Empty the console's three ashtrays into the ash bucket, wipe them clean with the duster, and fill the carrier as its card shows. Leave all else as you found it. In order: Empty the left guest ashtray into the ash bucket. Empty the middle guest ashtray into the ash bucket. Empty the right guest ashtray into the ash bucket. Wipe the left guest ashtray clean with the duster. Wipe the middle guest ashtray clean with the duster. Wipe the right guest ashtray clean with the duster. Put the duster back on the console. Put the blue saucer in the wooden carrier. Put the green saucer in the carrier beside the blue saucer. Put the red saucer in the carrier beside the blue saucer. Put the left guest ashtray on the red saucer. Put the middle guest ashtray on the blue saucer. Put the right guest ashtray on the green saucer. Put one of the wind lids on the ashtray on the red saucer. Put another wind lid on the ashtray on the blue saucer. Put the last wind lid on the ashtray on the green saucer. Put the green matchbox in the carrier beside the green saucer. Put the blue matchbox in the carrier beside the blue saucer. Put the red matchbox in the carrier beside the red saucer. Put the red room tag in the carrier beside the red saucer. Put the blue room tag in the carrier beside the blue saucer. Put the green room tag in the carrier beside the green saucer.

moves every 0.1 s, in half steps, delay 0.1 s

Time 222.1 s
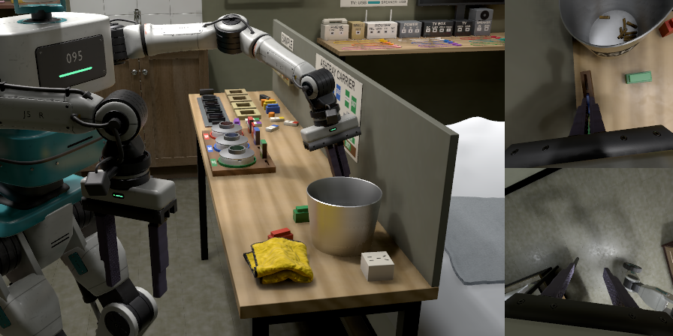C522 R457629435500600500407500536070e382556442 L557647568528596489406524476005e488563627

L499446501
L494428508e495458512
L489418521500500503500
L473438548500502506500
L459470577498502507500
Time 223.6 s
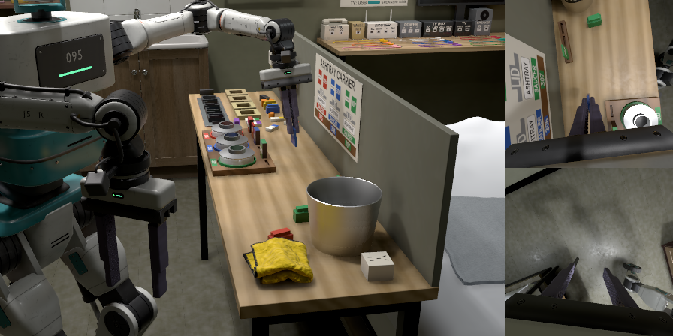C522 R457629435500600500407500536070e382556442 L527627621514598485403511480005e463559680

L450500594500502508500
L450498594500504508500
L450500594500504508500
L452504590500502508500e442544525
L458524581501502507500e451546517
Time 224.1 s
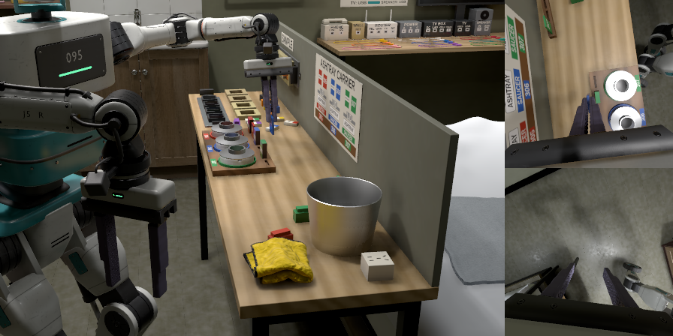C522 R457629435500600500407500536070e382556442 L513627647506598482402503483005e444570692

L467548568503502506500e455536513
L478558544
L489558521
L497542508
L500524503
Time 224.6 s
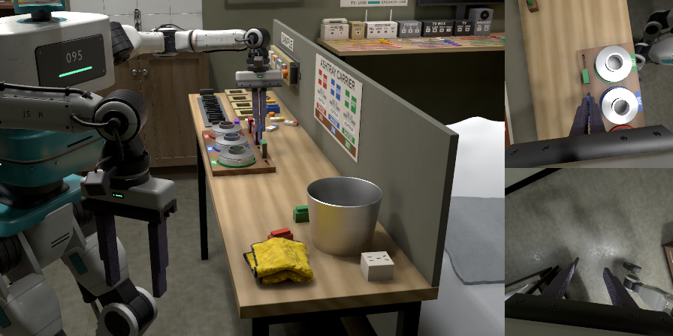C522 R457628435500600500407500536070e382556442 L506640660503599483401500484005e434579696

L500516500
L500512500
L500506500
hold
L500500500
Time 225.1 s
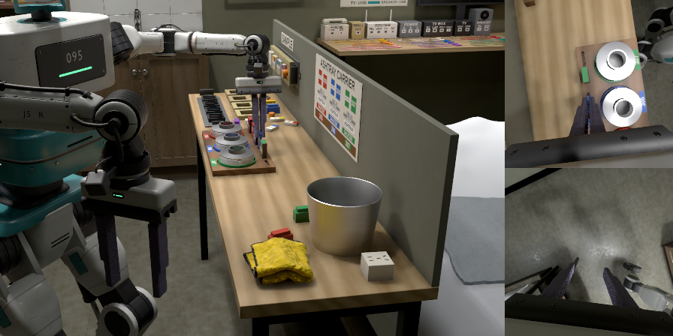C522 R457629435500600500407500536070e382556442 L506643660503599483401500484005e433579696

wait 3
L501504499
L501506499
L499508499
L499512499
L500516500
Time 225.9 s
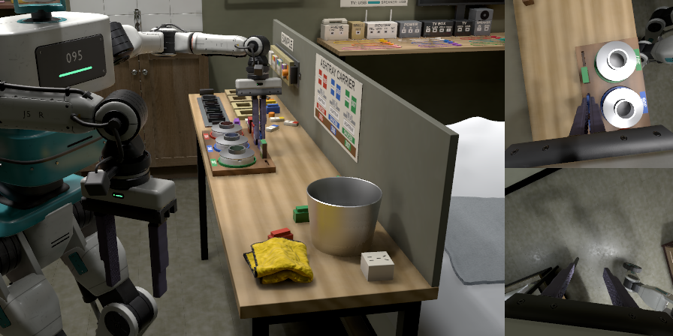C522 R457629435500600500407500536070e382556442 L506645660503599483401500484005e433578696

hold
hold
L499502501500500500510
hold
hold
L500502500
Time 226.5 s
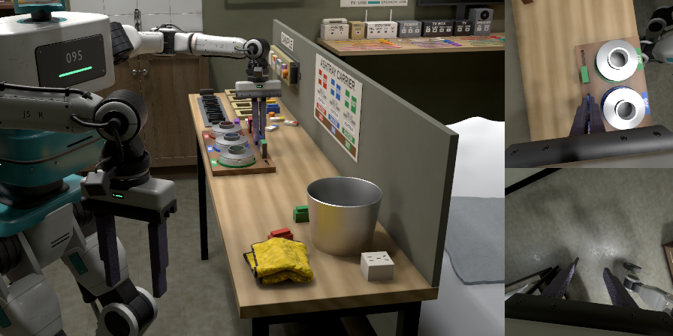C522 R457629435500600500407500536070e382556442 L506646660503598483401500484007e433578696

hold
L500488500
L501474499500500500512
L506456489
L514446477
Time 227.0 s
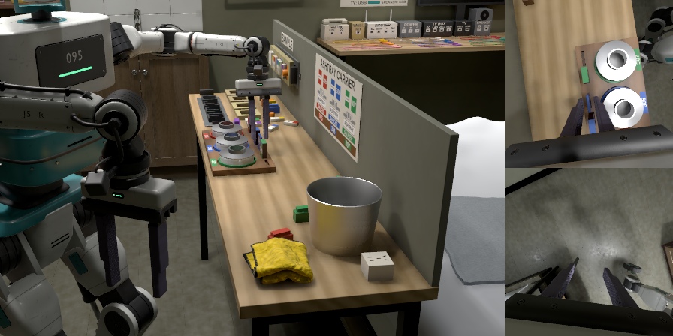C522 R457629435500600500407500536070e382556442 L506644660503599483401500484027e433578696

L531462451500498497500
L546486426500498494500
L552500415502498493500
L553500412502496493500
L551500413500498494500
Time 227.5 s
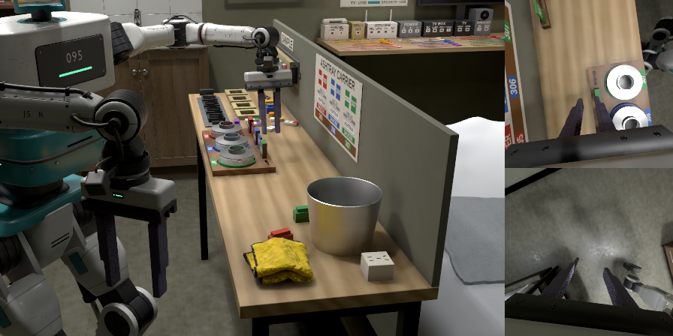C522 R457629435500600500407500536070e382556442 L515636645507599484402504483027e445570692

L554500414500498494500
L554500414499498493500
L553498412499498493500
L551498413500498492500e558470439
L551500413500498492500e557474432
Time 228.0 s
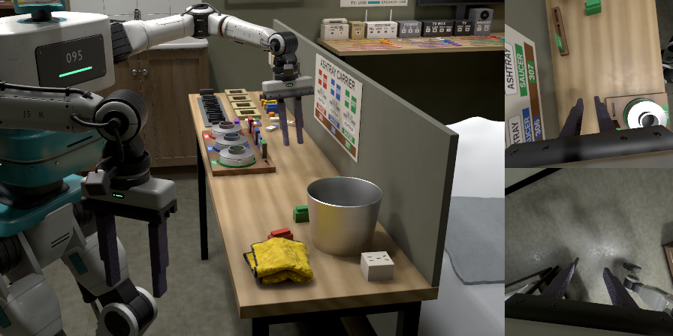C522 R457628435500600500407500536070e383556442 L530636620512598485402509480027e465561678

L552500415500496494500e553476425
L554498414500496494500
L554498414500498492500
L551500416500498492500
L548498422502498493500
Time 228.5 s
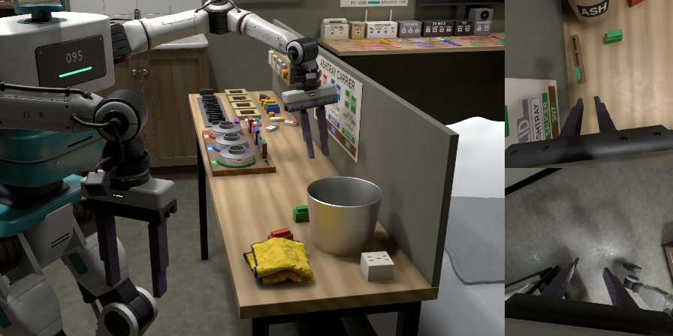C522 R457629435500600500407500536070e382556442 L545636596518597487404515478027e479555656

L540500431500498494500
L526506455
L517510477500500497500
L508506490
hold
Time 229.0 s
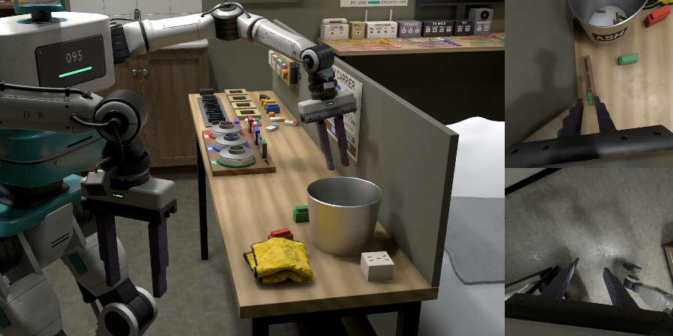C522 R457628435500600500407500536070e382556442 L554637581522597488405518477027e486556639

L501500501499500499500
L501500501
hold
hold
L499512501
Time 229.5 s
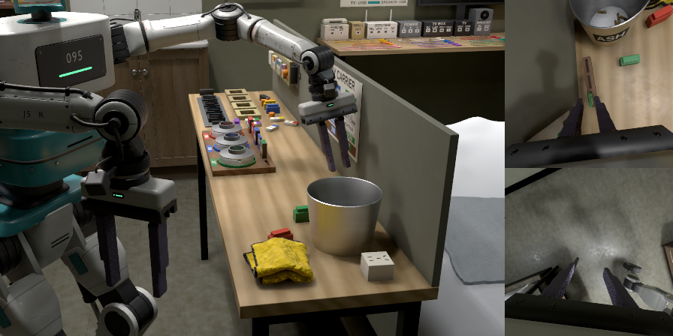C522 R457629435500600500407500536070e382556442 L554637580522597487405519477027e486557640

L499524501500502500500
L499536501
L500540500
L499538499
L499528499
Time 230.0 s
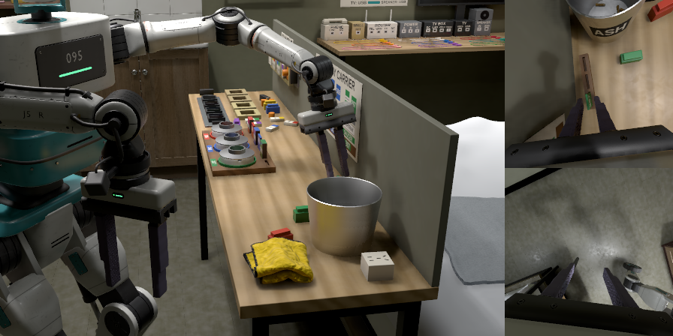C522 R457629435500600500407500536070e382556442 L554645581522597487404519477027e486560639

L500516500
hold
hold
L500498500500500500495
hold
hold
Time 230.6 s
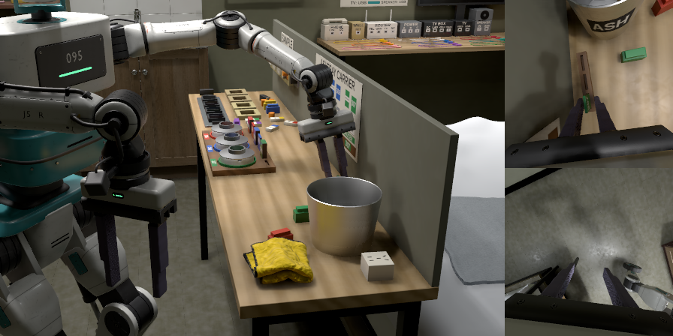C522 R457629435500600500407500536070e382556442 L554648581522597487404519477027e486562639

hold
L500500500500500500495
hold
L500500500500500500495
hold
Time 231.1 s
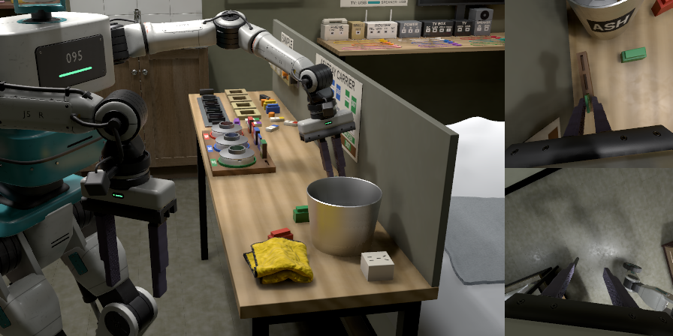C522 R457629435500600500407500536070e382556442 L554648581522597487404519477013e486562639

L500500500500500500497
hold
L500500500500500500497
hold
hold
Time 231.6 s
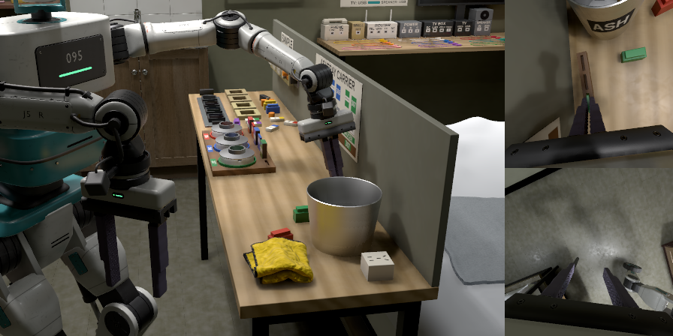C522 R457629435500600500407500536070e382556442 L554648581522597487405519477005e486562639

hold
L497490500500502500497
L494478500
L496462501500500500500
L491454508501500501505
L470466535500500506500e484474544
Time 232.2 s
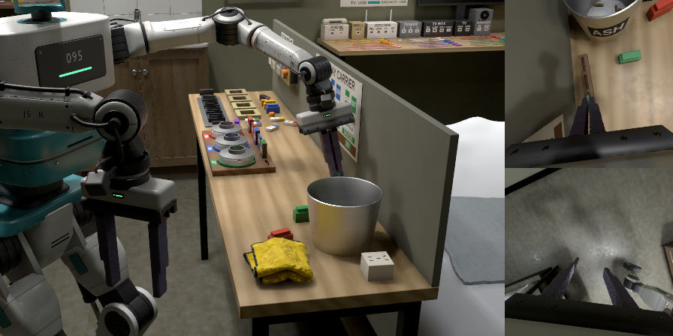C522 R457629435500600500407500536070e382556442 L553642581522597487404519478005e486559640

L444486564498502507500
L434498579497504508500
L431500581498504510500
L431500581499502511500
L432502583499502511500
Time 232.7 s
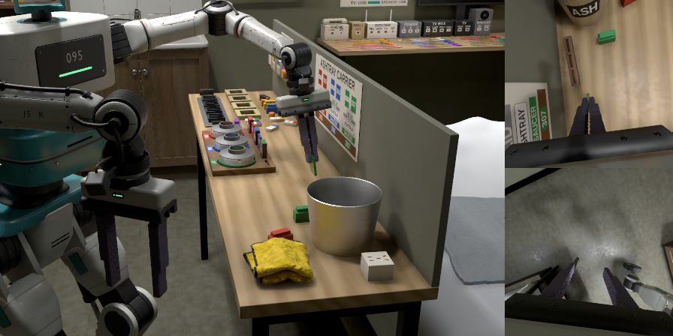C522 R457629435500600500407500536070e382556442 L537639599516598485403513480005e478556660

L432502583499504511500
L431500581499504511500
L432500580499504511500
L435502577498504510500
L446504568500502508500
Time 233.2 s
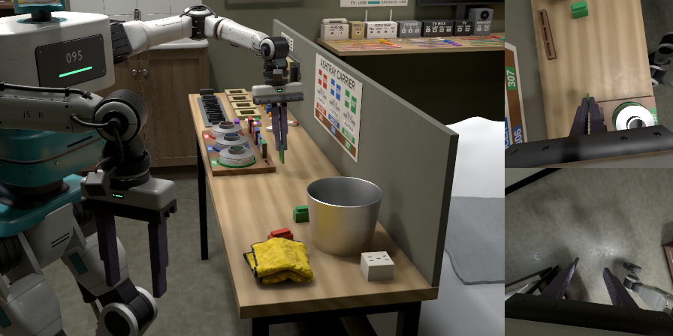C522 R457629435500600500407500536070e382556442 L518639621507598483402504483005e461563682

L458506552501502507500
L476510527
L492516510
L500516503
L501512501
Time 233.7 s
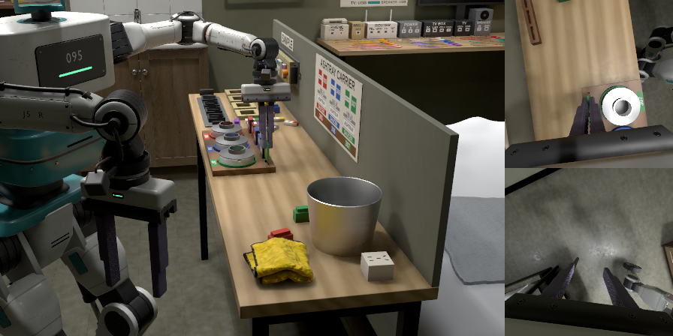C522 R457629435500600500407500536070e382556442 L511642631503599483401500484005e451568689

L500508500
hold
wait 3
L501500499
L501502499
L500506500
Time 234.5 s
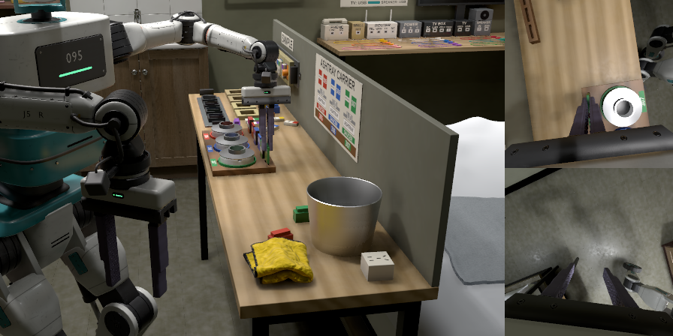C522 R457628435500600500407500536070e382556442 L511643631503599483401500484005e451568689

L500510500
L500512500
L500514500
L500510500
hold
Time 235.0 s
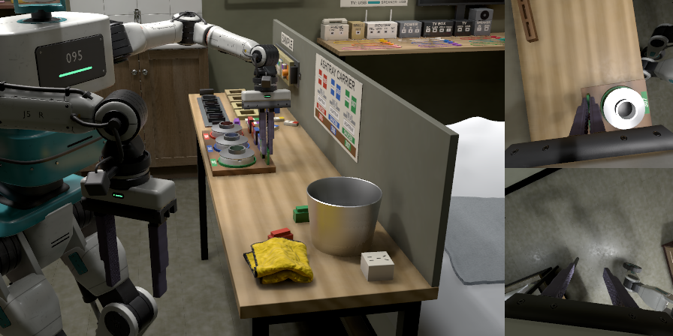C522 R457629435500600500407500536070e382556442 L511646631503599483401500484005e451568689

hold
L500502500500500500510
hold
hold
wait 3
L500494500
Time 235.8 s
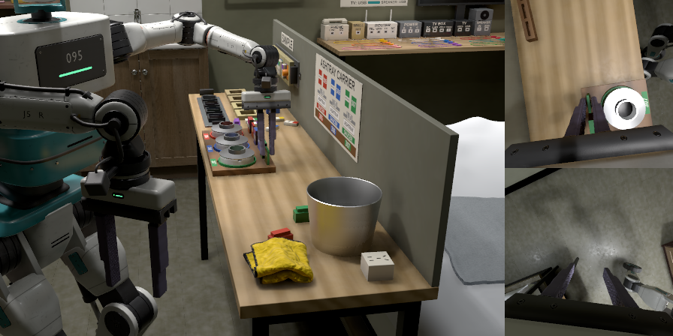C522 R457629435500600500407500536070e382556442 L511646631503599483401500484015e451568689

L500486500
L500468500500500500540
L500448500500500500540
L500430500500500500540
L500416500500500500540
